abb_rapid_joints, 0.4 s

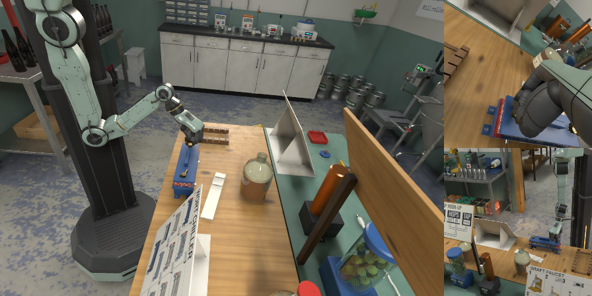R joints -73 -4 132 -17 -95 24, 244 388 118, 0 0 -100, 73 68 -1, 0, tips 27 52 97, 23 57 149, 8 52 89, -13 48 80. Torso joints 665. Base. Camera 1025 2 757, -65 46 -61, 52 85 9
MoveAbsJ [-73.0,-3.9,131.5,-17.5,-94.6,23.6], vmax, fine, tool0;
g_MoveTo 0.0;
Set_thumb [27.2,52.4,96.7];
Set_index [23.2,57.2,148.9];
Set_middle [7.8,52.4,89.3];
Set_ring [-13.4,48.0,79.9];
Set_torso [665.0];
Set_base [0.0,0.0,0.0];

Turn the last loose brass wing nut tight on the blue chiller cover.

MoveAbsJ [-68.0,-6.0,133.5,-14.7,-93.2,19.8], vmax, fine, tool0;
Set_thumb [27.8,53.6,96.9];
Set_index [22.3,61.7,149.6];
Set_middle [7.8,52.4,89.2];
Set_ring [-13.6,48.3,80.3];
